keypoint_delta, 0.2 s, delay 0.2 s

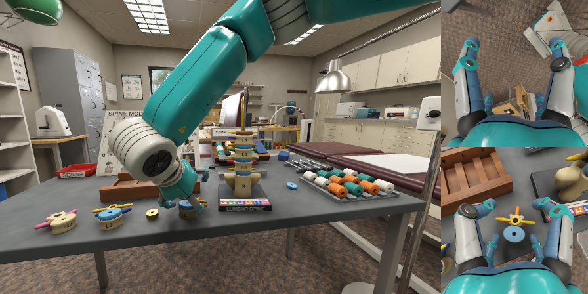R -78 187 385, 13 65 75, 61 54 -58, 83, tips 0 -46 123, 45 0 123, 0 51 123, -50 0 123. L -358 -60 43, 0 100 0, 89 0 45, 126, tips 0 73 123, 73 0 123, 0 -73 123, -73 0 123. Base. Head -27 11. Camera 248, 0 19 98, 100 0 0

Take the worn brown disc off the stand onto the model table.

R513417489485511491488501503i500500500m500495500r504500500 L500500500500500500500500500 B500500500 E500500
